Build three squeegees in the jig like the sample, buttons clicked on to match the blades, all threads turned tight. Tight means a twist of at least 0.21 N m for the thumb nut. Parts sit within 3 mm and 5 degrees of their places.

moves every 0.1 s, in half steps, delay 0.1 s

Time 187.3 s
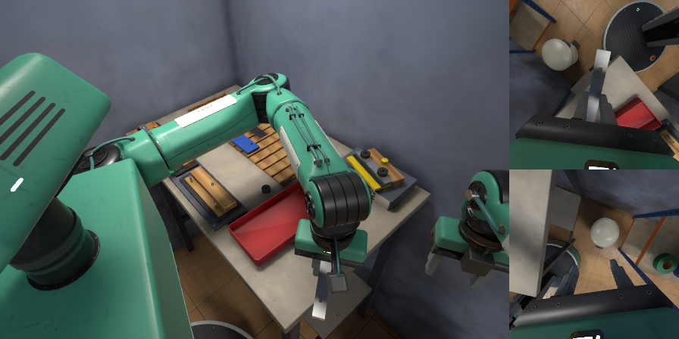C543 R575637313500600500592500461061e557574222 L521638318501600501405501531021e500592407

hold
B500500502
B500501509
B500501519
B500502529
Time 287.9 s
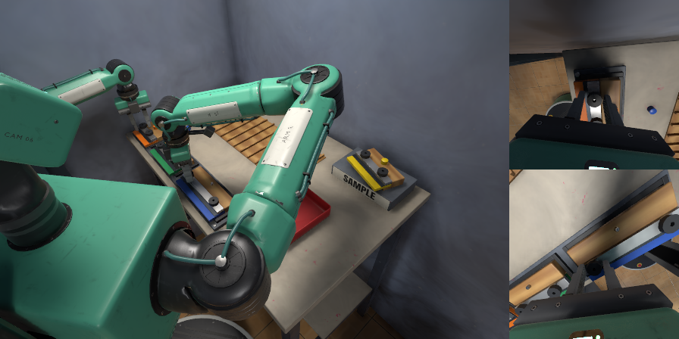C543 R436653408500600499542499409033e526582387 L381653481500600501582500557035e313602416

R501502496500384500500 L500500497499386502500
R501498498500386500500 L501498498500388500500
R502498497500386500500 L502498497500388500500
R501498498499384502500e502512501 L502498497500386500500
R502500497499384502500 L501498498502436501485
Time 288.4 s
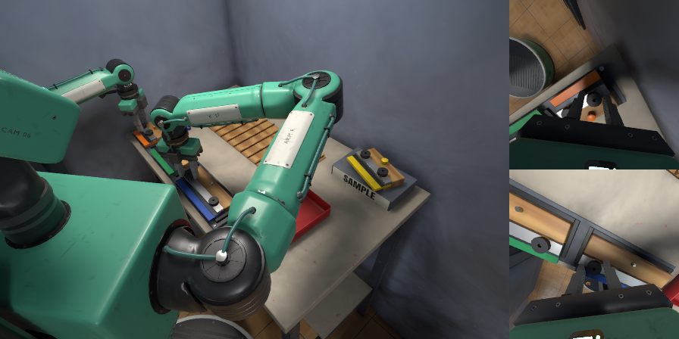C543 R436653408500600499600500495036e526586388 L381654481500600500490500599035e314604417

R502500497502384501500 L501496498502528501500
R500498497502384501500e502512501 L501496498500592500500e506496502
R500498497500384500500 L501496498500612500500
R500498497500384500500 L500496497500614500500
R501498498499386502500e503510500 L500496497500614500500e503498502
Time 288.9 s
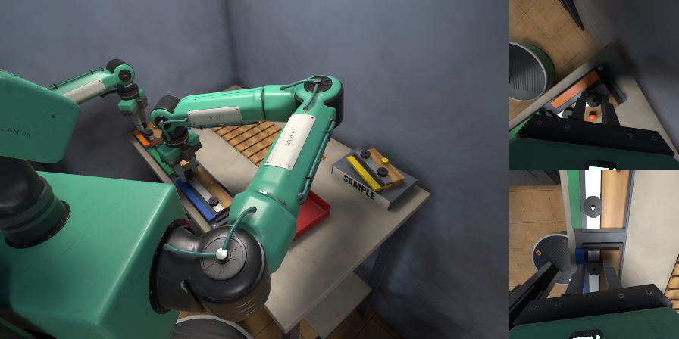C543 R436653408500600499550501587036e526589388 L381654481500600501537499593026e314604417

R502498497499386502500 L502496497500614500500
R502498497500384500500 L502496497500614500500
R501498498500384500500 L501496498500614500500e505494504
R500498497500384500500 L500496497500614500500
R502498497500384500500 L500496497500612500500
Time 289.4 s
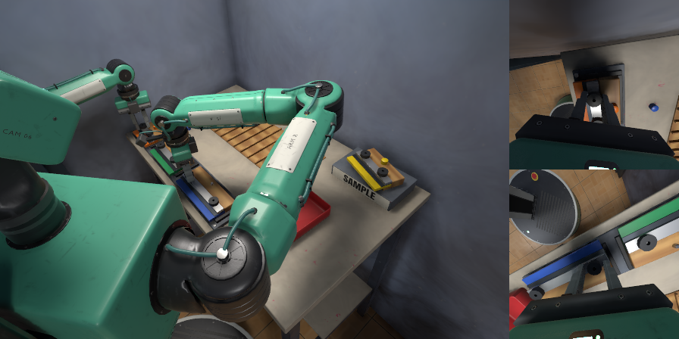C543 R436653408500600499456501590036e527591388 L381654481500600501597500523026e314603417

R501498498499384502500e502506501 L501496498500612500500e503498502
R500500497499386502500 L501496498500614500500
R500500497502386501500 L501496498501614498500
R501500498500384500500 L501496498501614498500e503498502
R501498498500384500500 L500496497500614500500
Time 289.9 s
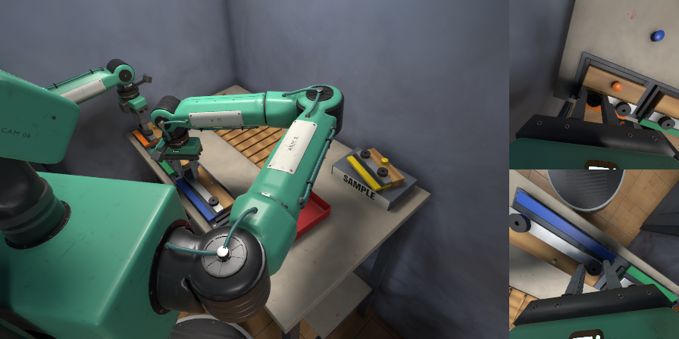C543 R436653408500600499400500492036e527594389 L381654481500600501558501419026e313602416

R502498497500436500483 L500496497500614500500
R502498497500528500500 L501496498500612500500
R500498497500592500500e500490500 L501496498500562500510
R501498498500612500500 L501496498500470500507
R501498498500612500500 L500496497502408501510e503494502
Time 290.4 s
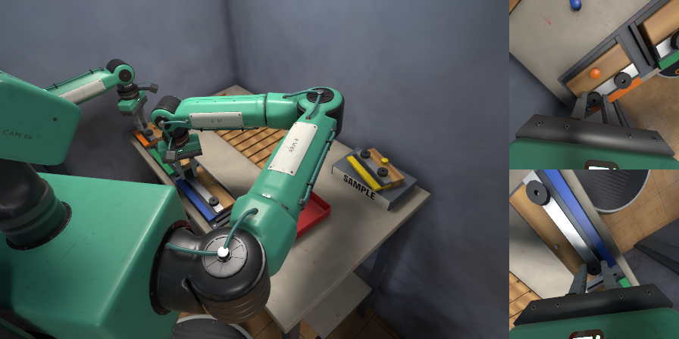C543 R436653408500600499400500496027e527593388 L381654481500600500485500401026e314603417

R501498498500612500500 L500496497502388501500
R501498498501614498500 L501496498500384500500
R501498498501614498500e500488500 L502498497500384500500
R501498498500614500500 L501498496500386500500
R501498498500614500500 L501498496500386500500
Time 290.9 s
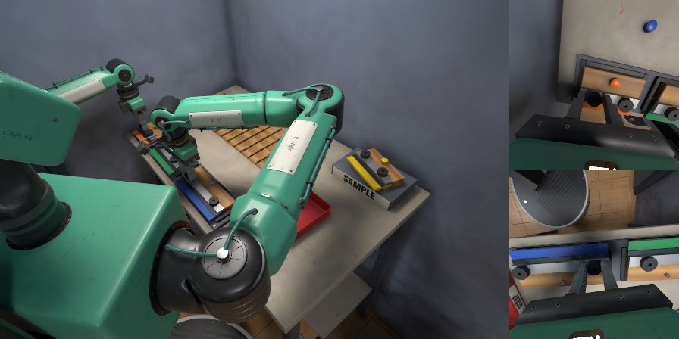C543 R436653408499600499448500585027e527592388 L381654481499600501579501438036e313603416

R501498498501612498500 L501500498500384500500e506504502
R502498497501612498500 L501498498500384500500
R502498497500614500500 L501498498500436500482
R502498497500614500500e496490499 L501500496500524500500e503500505
R502498497500612500500 L502496497500586500500
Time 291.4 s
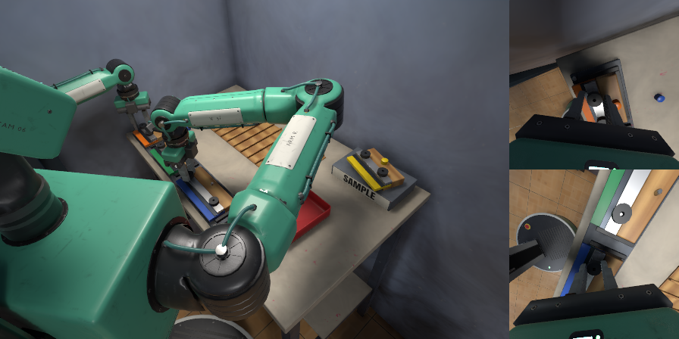C543 R436653408500600499550501587027e527589388 L381654481500600501599500513027e314603416

R502498497500612500500 L502496497500606500500
R501498498500614500500 L501496498500606500500e505494504
R500498497500614500500e494488501 L501496498500606500491
R500498497500588500500 L500496497500582500500
R500498497500542500500 L500496497500542500500
